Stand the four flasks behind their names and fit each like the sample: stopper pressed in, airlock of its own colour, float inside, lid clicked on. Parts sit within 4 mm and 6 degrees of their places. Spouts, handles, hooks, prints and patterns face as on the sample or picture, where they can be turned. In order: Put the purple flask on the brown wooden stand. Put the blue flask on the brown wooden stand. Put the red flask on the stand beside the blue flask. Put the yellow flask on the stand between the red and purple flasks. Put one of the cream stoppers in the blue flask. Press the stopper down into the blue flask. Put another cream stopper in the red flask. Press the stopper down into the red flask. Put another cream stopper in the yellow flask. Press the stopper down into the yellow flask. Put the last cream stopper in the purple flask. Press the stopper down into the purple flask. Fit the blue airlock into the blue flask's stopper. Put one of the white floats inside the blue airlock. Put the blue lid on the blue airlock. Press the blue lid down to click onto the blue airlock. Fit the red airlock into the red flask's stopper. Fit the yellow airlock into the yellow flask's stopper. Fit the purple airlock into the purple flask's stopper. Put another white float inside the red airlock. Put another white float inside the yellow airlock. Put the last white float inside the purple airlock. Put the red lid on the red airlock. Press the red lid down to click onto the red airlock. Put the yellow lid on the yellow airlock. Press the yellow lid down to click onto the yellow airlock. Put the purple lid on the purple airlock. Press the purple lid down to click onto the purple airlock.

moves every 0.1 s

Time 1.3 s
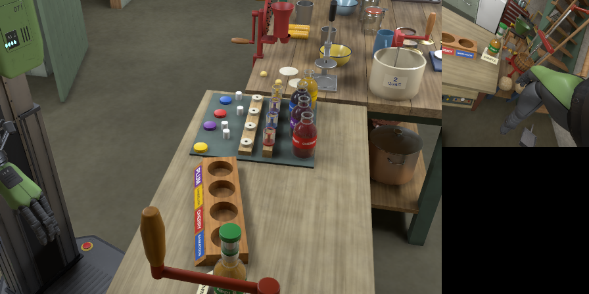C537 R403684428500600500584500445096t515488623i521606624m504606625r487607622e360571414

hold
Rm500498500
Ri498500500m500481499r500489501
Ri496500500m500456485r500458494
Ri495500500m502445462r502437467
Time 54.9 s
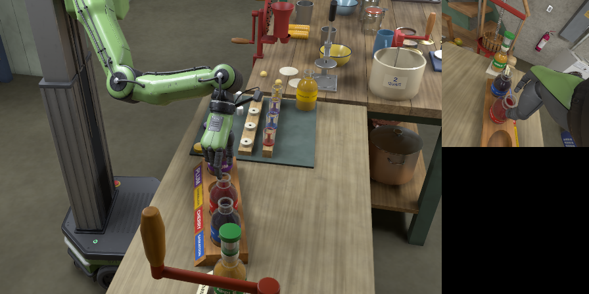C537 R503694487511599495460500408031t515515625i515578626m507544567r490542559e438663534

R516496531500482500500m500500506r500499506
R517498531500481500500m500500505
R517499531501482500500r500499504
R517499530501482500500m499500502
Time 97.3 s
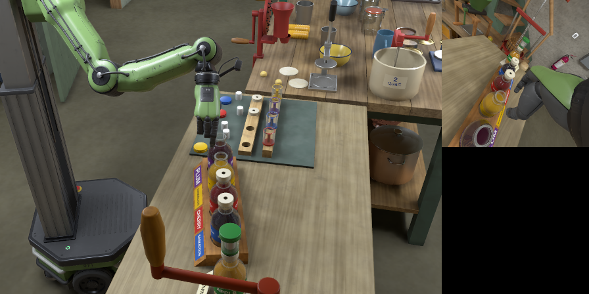C537 R495688510500600500497500400026t515519624i515576626m506544574r490540566e424661541

hold
R501494508500497500500t500496501i500503500
R506492516500493500500
R509497523500488500500
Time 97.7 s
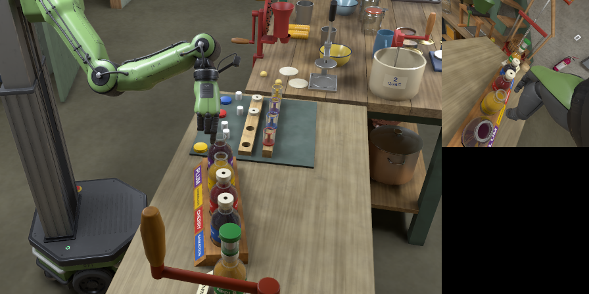C537 R495686513500600500502500400030t515516625i515578626m506544574r490540566e424661542

R509504527500484500500t500499500
R510508529500482500500
R511509530500481500500
R511509530500482500500
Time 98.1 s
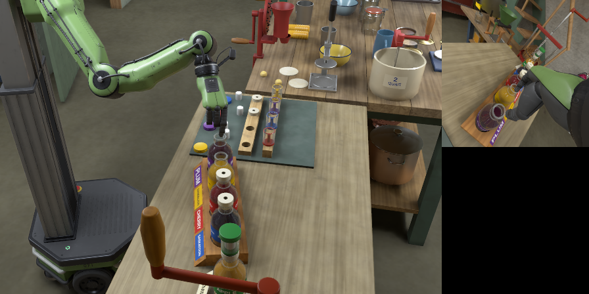C537 R499689525500600500527500404032t515515625i515579626m506544574r490540566e422666546

R511509530500482500500
R512509530500482500500
R512509530500482500500
R512510531500482500500
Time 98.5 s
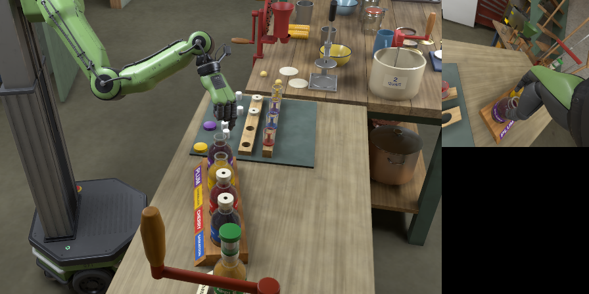C537 R503693537500600500552500414032t515515625i515579626m506544574r490540566e422671551

R512510533500482500500
R512510533500482500500
R512510534500482499500
R512511536500482499500
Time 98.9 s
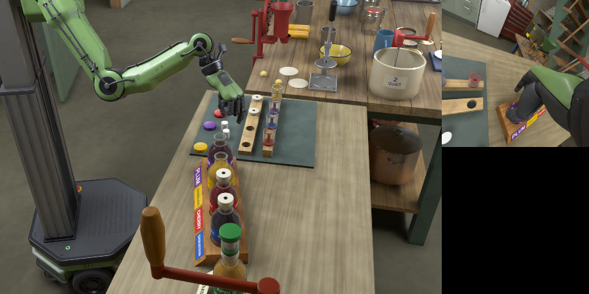C537 R508697551500600500573500431032t515515625i515579626m506544574r490540566e422676558

R513512537500482500500
R514512538500482500500
R514512540500482500500
R515512542500482500500
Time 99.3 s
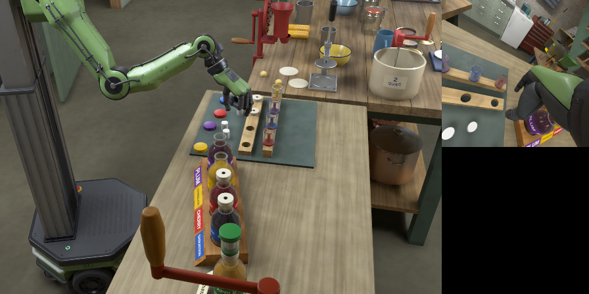C537 R514702567500600500588500453032t515515625i515579626m506544574r490540566e423679569

R515513543500482500500
R516513545500482499500
R516514547500482499500
R517515549501483500500
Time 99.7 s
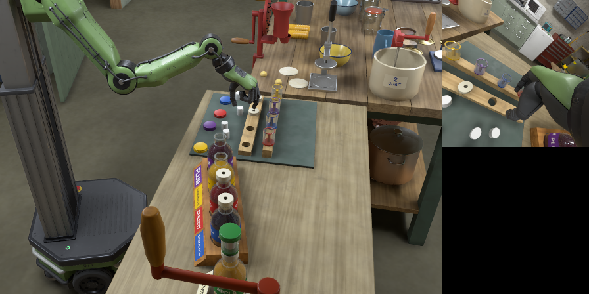C537 R519707583500600500597500475032t515515625i515579626m506544574r490540566e426680581

R517515550501483500500
R517515549500484500500
R516515547500485500500
R513518537500489499500
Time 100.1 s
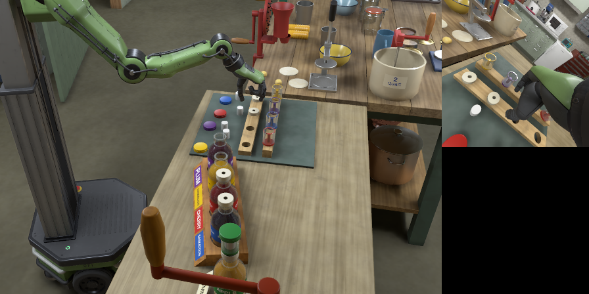C537 R527714606499600500600501502032t515515625i515579626m506544574r490540566e431677594

R508520525500493499500
R503516512
R501508504
R500503501500500500500
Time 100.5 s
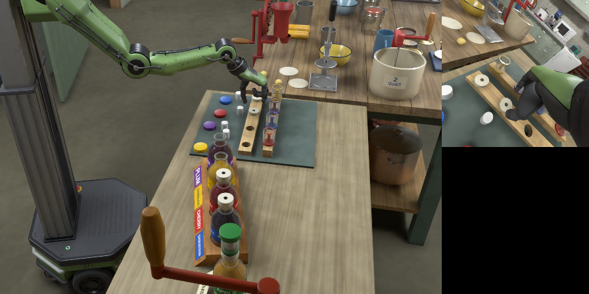C537 R529721612500600500600500509032t515515625i515579626m506544574r490540566e433676598

R500501500
R500500500
hold
hold
R500509500t500503500i500497500
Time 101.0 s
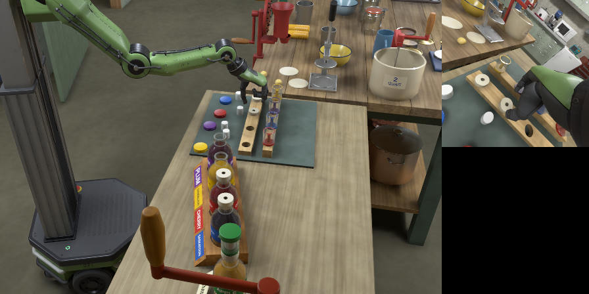C537 R529721612500600500600500509032t515515625i515579626m506544574r490540566e433676598

R500519499t500508499i500492499m500500498r500500498
R500523499t500504499i500497499m500499500r500499500
R501520500t500508499i500493499m500500498r500500498
R500513500t500503500i500496500m500500501r500500501
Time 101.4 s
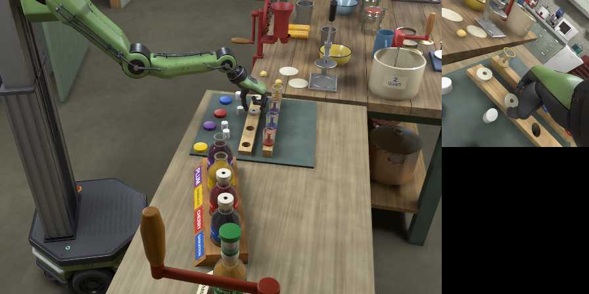C537 R529729612500600500600500509022t515521624i515573625m506543573r490540565e433676598

R500506500i500497501
R499503500t500499500i500501500
Rt500505499i500495499m500500499r500500499
R500501500t501511498i501489497m500500497r500500497
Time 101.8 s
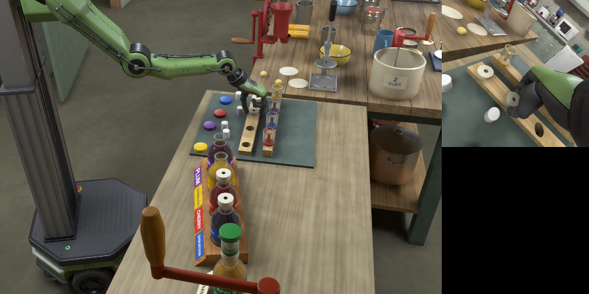C537 R529731612500600500600500509020t515523624i515571625m506543574r490540566e433676598

Rt501514497i501486497
Rm500500497r500500497
Rm500500497r500500497
R500497500m500500497
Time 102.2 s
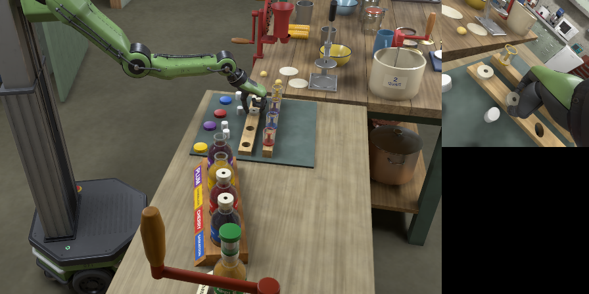C537 R529731612500600500600500509017t515524624i515569625m506543570r490540562e433676598

R499485498500501500500m500500497r500500497
R498472494500502500500
R494468479500507500500m500500497r500501497
R489470462500512500500
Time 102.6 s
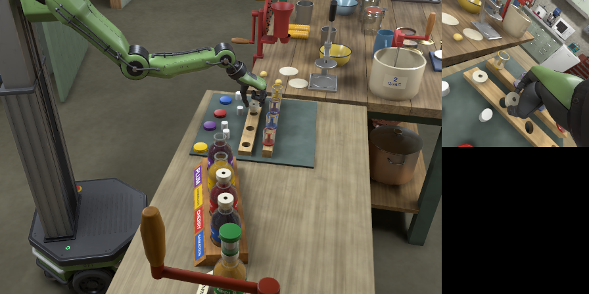C537 R528722608500600500600500504017t515524624i515569625m506543566r490541559e432677595

R486475453500515500500m500500497r500501498
R487476451500516500500
R487477451500517500500
R486476451499517500500m500502499r500501499
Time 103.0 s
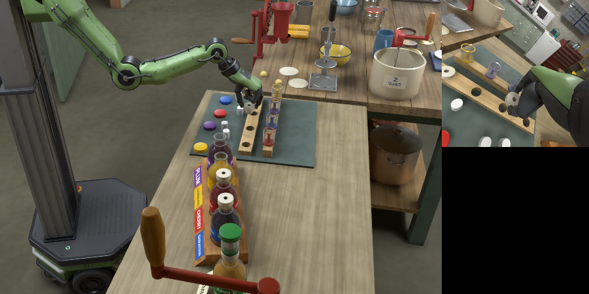C537 R523711588500600501598500481017t515524624i515569625m506543563r490542557e427680583

R486476451499518501500
R486477452500519501500
R487479454500519500500
R488479456500519500500
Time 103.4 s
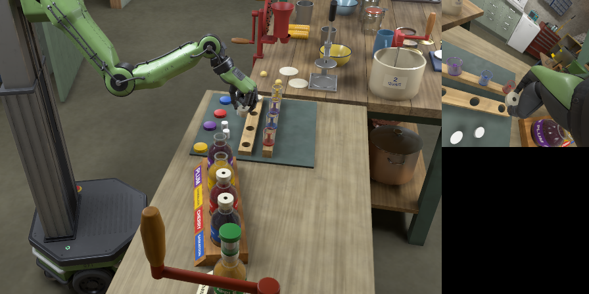C537 R517702568500600500589500455018t515524624i515569625m506545563r490543556e426678570

R488479458500519501500
R488480459500519501500
R488482459499519500500
R488483460499518500500
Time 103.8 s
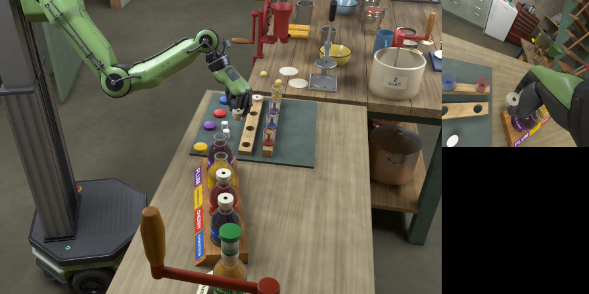C537 R513694553500600500576500435018t515524624i515569625m506545563r490543556e426673560

R489484461500519500500
R489485462500519501500
R489487462500519501500
R488490461499519500500
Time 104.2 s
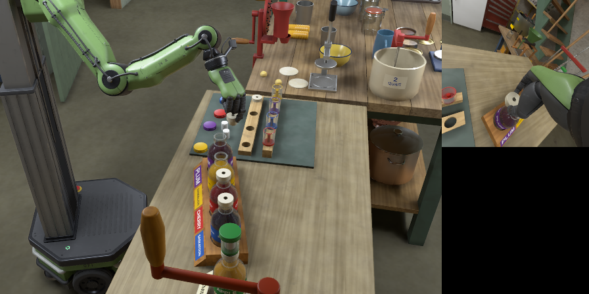C537 R508687534500600500552501414018t515524624i515569625m506545563r490543556e427667551

R488493461499519500500
R488495460500519500500
R488498459500519500500t500513497r500501500
R487501459499518500500
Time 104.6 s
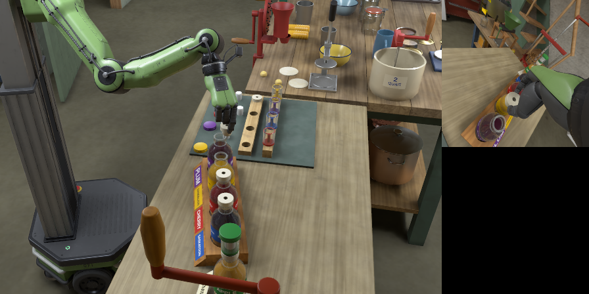C537 R504685517500600500526500403018t515524624i515569625m506545563r490543556e427662545

R489507466499514500500
R491513475500510500500
R495512487
R498506496
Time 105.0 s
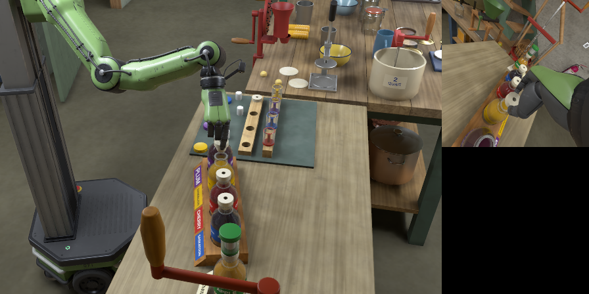C537 R501689506500600500510500401018t514524624i515569625m506545563r490543556e426659542

hold
hold
R499500500500500500500
R500500500
hold
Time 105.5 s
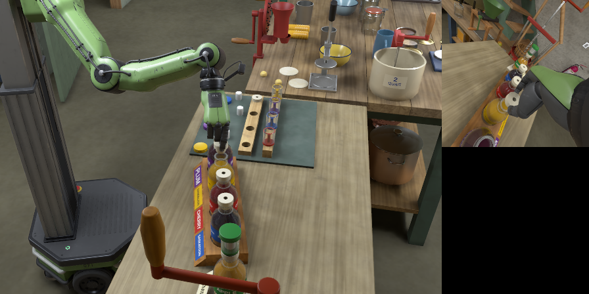C537 R500690506500600500510500401018t514524624i515569625m506545563r490543556e426659542

hold
R500505501
R500510500500499500500
R500511500
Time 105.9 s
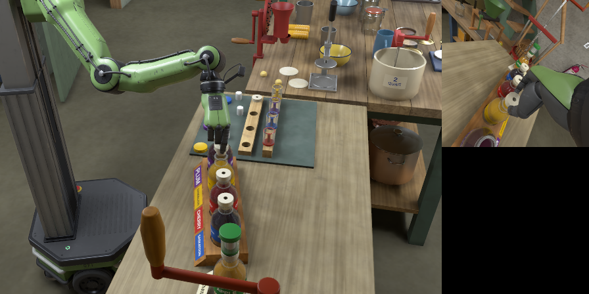C537 R501693506500600500511500401018t514524624i515569625m506545563r490543556e426660542

R499510500
R499510500500499500500
R500509500
hold
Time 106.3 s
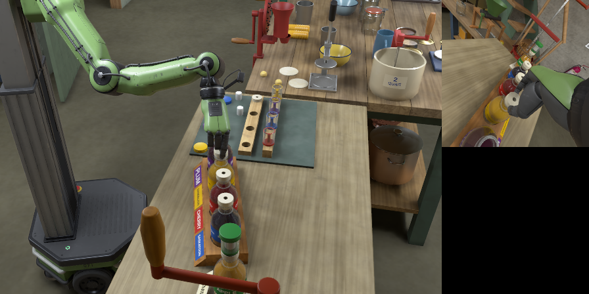C537 R500696506499600500512500401018t514524624i515569625m506545563r490543556e425661542

hold
hold
R500500501t500506499i501494499
Rt500501500i500499500
Rt500498500i500501500
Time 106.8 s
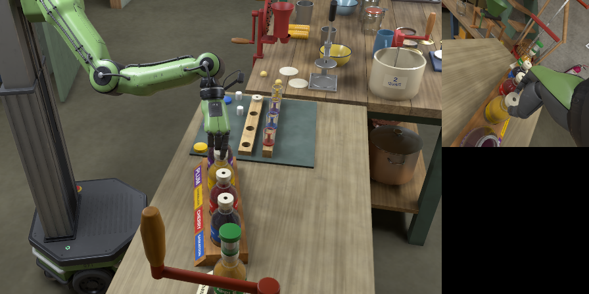C537 R500697506500600500512500401020t514523624i515571625m506545563r490543556e425662542

R500499500t500497500i500503500
R500496500t500496500i500504500
R500492500t500495500i500505500m500499503r500499502
R500489500500501500500t501496500m500499506r500499505
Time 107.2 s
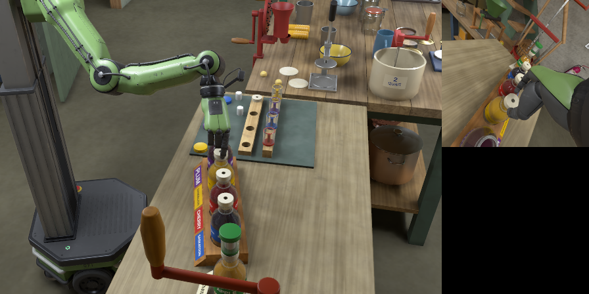C537 R501695506500600500512500401027t514519624i515575625m506545564r490543557e425661542

R499489502t501499500i501500500r500499505
R498491509500500500500i500499500m500500506r500499505
R497495517500498500500m500500505r500499505
R497499517m500499505r500498504
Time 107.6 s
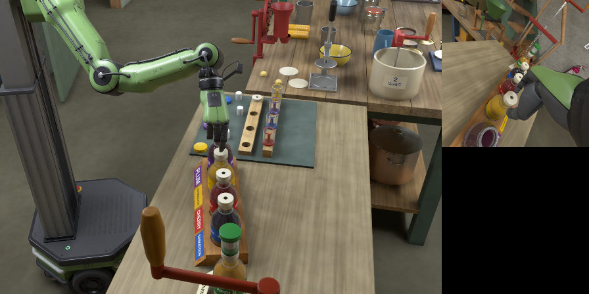C537 R500692511500600500513500401026t514518624i515575625m506544572r490541564e425661542

R498502512500498500500r500499503
R499505506
R500508503
R501511501500499500500
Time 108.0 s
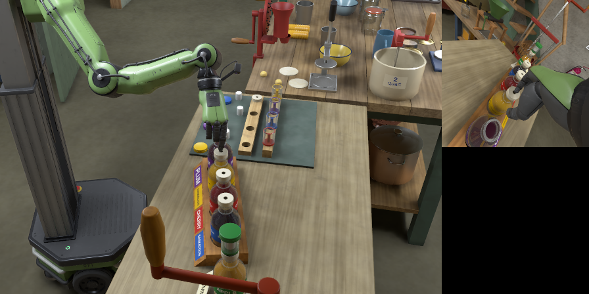C537 R499694513500600500514500401026t514518624i515575625m506543574r490540566e423663543

R501514500500498500500
R501516500500497500500
R501519500
R502519499501499501500i501502501
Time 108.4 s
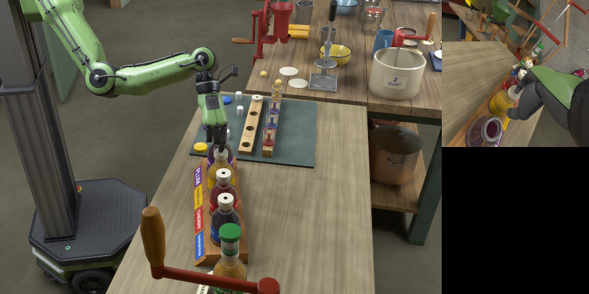C537 R499696513502600498518498402025t514518624i514573624m506543574r490540566e422665543

hold
R503518500i501504502
R503518501503500503500
Ri501506502
hold
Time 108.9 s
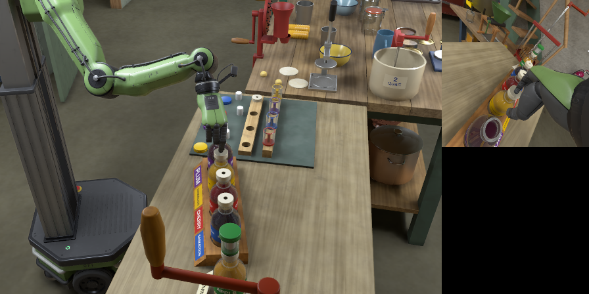C537 R499696513502600497519497402025t514518624i515573625m506543574r490540566e421665543

R504517500i500506502
R503511500503502502500i500507502
R503503499503503502500
R503495499503503502500i500508501
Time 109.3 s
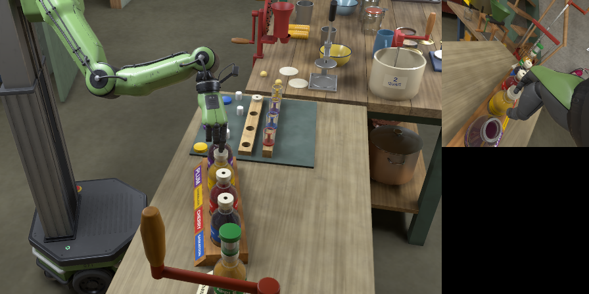C537 R499695513501600498516498401025t514518624i516573626m506543574r490540566e421665543

R503488501502503502500
R503482507501499500500i499508500
R505481515500495500500t500497501
R508491526500488500500t500496500i499500499
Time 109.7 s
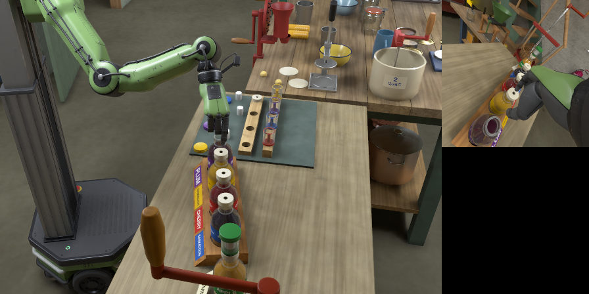C537 R500689517500600500520500402031t514517624i515582626m506543574r490540566e424663543

R511502534500483500500i500498499
R511509537500481501500
R511509537500481500500t501499500
R511509537500481500500
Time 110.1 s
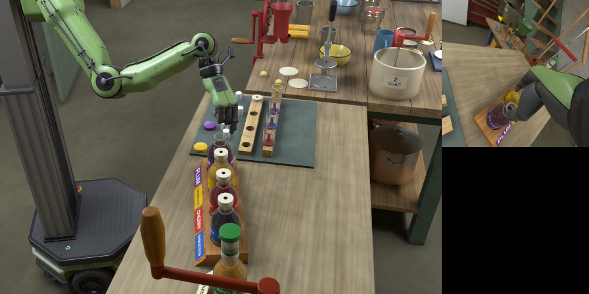C537 R505692532500600500546500411032t515514624i515579625m506543574r490540566e423668549

R511508537500480500500
R512509538500480500500
R512510539500481500500
R512510540501481500500
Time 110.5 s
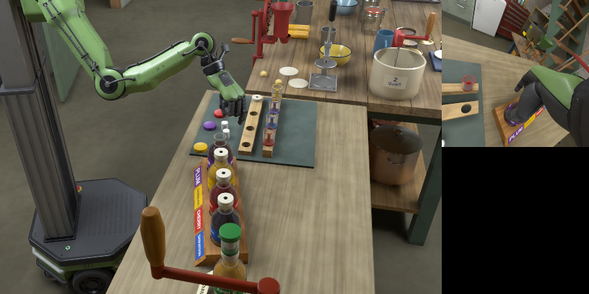C537 R509696548500600500570500428032t515514624i515579625m506543574r490540566e423674556

R512509541500481500500
R512509542500481500500
R513510544500481500500
R514511545500480500500
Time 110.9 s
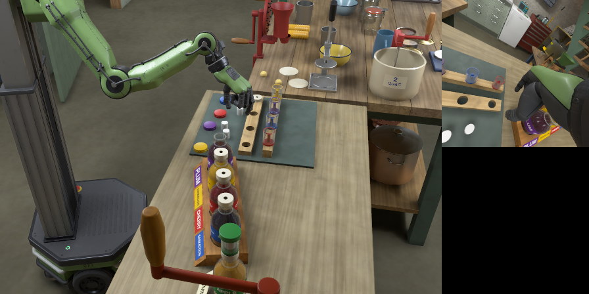C537 R514700565500600500587500451032t515514624i515579625m506543574r490540566e424678566

R514511547500480500500
R514512549500481500500
R514512550501481499500
R515512552500481499500
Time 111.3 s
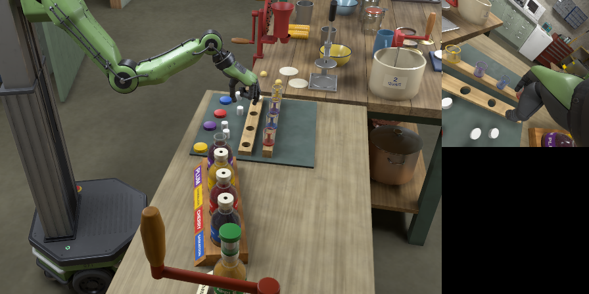C537 R519704583500600500597500475032t515514624i515579625m506543574r490540566e427680579

R515512554500481500500
R515512555500482500500
R515513555500483500500
R516513555500483500500
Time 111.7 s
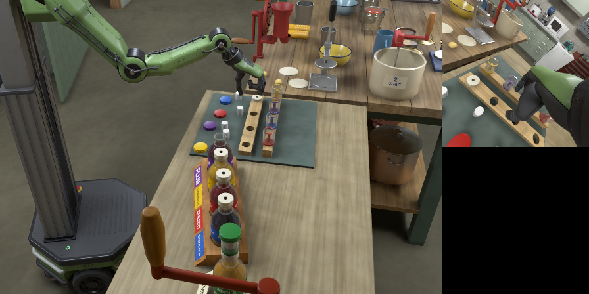C537 R526710609499600500600501505032t515514624i515579625m506543574r490540566e431678594

R516512555500484500500
R515512555501485499500
R514513552501487499500
R511517541500490500500
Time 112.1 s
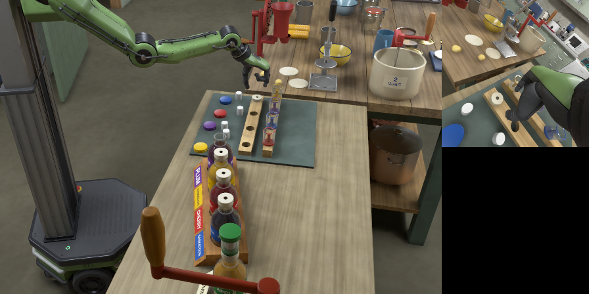C537 R532716631500600500597500526032t515514624i515579625m506543574r490540566e437670606

R507519527500494500500
R503515513
R501508504
R500503501
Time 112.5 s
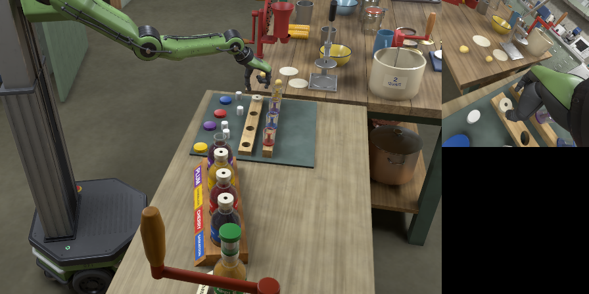C537 R534721636500600500596500529032t515514624i515579625m506543574r490540566e441666610

hold
hold
hold
R500510500t500503500i500497500
R499519500t500505500i500496500
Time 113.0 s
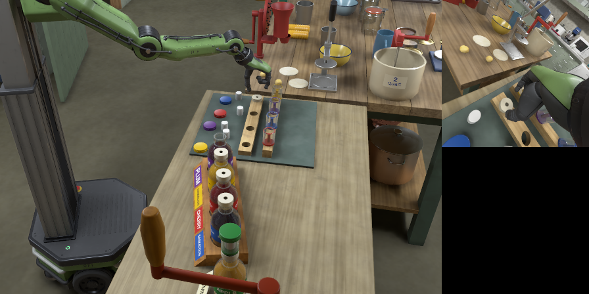C537 R534723636500600500596500529032t515514624i515579625m506543574r490540566e441666610

R499522500t500503500i500497500
R500519500t500504500i500496500
R501513500t500502500
R501506500t500504500i500495500
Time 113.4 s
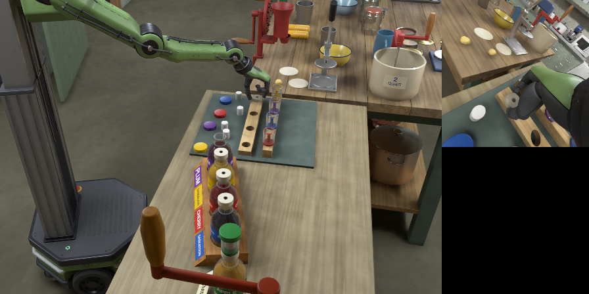C537 R534731636500600500596500529025t515519624i515574625m506543574r490540566e443664610

R500502500i500495500
R499502500t500504500i500495500
Ri500495500
Rt500501500i500498500
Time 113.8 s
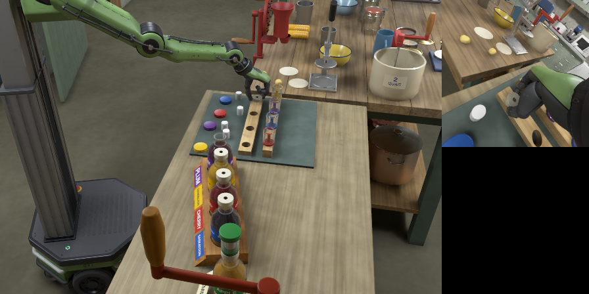C537 R534731636500600500596500529020t515522624i515570626m506543574r490540566e443663610

R500500500t500506499i501493498m500500499r500500499
Rt501512498i502488497m500500497r500500497
R500498500t501513497i502486496
R499486500t501513497i502484496m500500497r500500497
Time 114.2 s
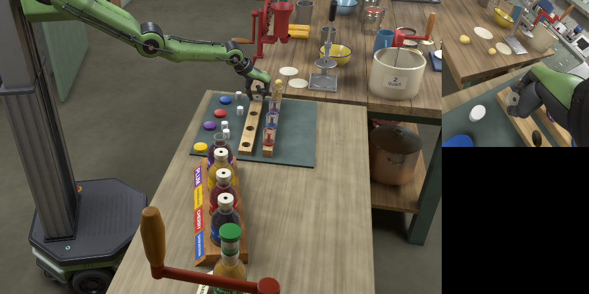C537 R534731636500600500596500529018t515524624i516569625m506543572r490541564e443663610

R499474498m500500497r500500497
R497467492500501500500m500500497
R495468483500503500500t501514497i501486497m500500497r500500497
R491474471500507500500
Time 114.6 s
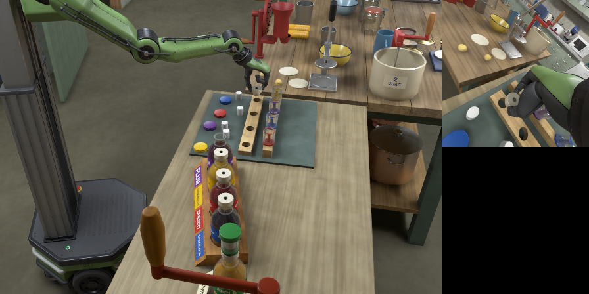C537 R533720634500600500596500528018t515523624i516568625m506543568r490541561e438669608

R487481460500510500500m500500497r500501497
R484484454500512500500
R484484450500514500500m500500497r500501498
R484484449500515500500
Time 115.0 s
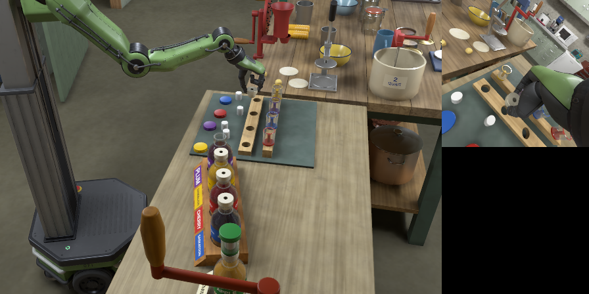C537 R527711614500600500600499510018t515523624i515568625m506543565r490542557e432677598

R484485449500516501500
R483484449500517501500m500501499r500501499
R483484449500518500500
R484485449500518500500
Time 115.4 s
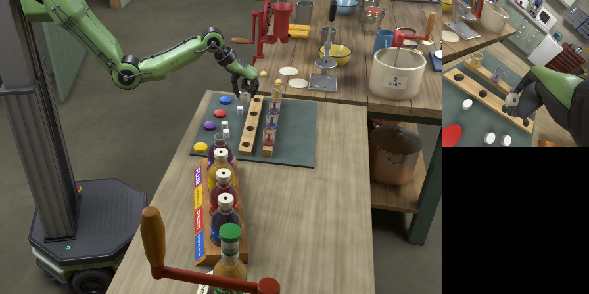C537 R520705593500600501599500485018t515523624i515568625m506544563r490543556e427681585

R485485451500518501500
R485486453500519501500
R485486455500519500500
R486487457499519500500
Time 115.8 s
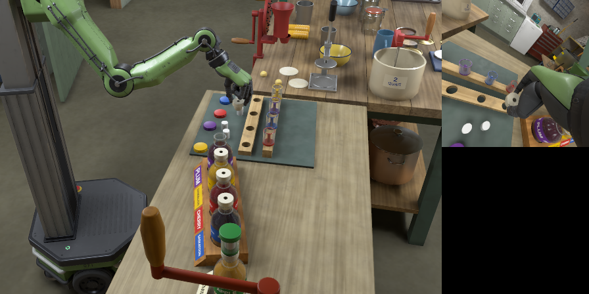C537 R514699573500600501591500458019t515523624i515568625m506544563r490543556e424680572

R486488459499518501500
R487488460500518501500
R488488461500519500500
R488488463500519500500
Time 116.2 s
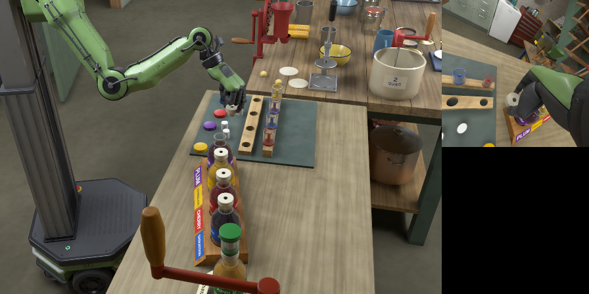C537 R508694556500600500576500435019t515523624i515568625m506544563r490543556e423676561

R487489464500519500500
R488489465500519500500
R489490466500518500500
R489490467500518501500
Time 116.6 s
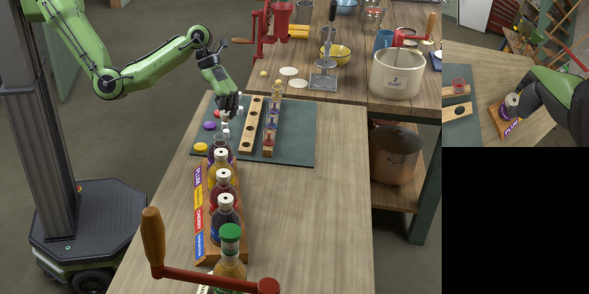C537 R504689541501600500555500417019t515523624i515568625m506544563r490543556e422672552

R489491469500518501500
R490498473500515500500
R492506479499511500500
R495508488
